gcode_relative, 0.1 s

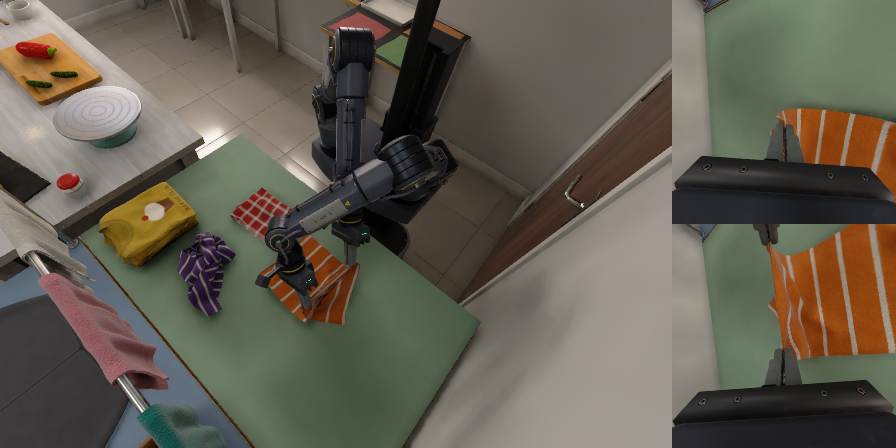R 418 193 910, 37 44 -82, -9 -86 -50, 2. L 592 182 912, 17 49 -85, -5 -86 -51, 2. Base. Camera 773 366 1747, -43 -29 -86, -65 75 7

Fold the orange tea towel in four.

T1 G91 G1 X-1.4 Y-11.8 Z1.2 A1.7 B0.0 C-0.1 S1.6
T2 G91 G1 X-0.3 Y-11.1 Z0.5 A1.7 B-0.2 C0.0 S1.9
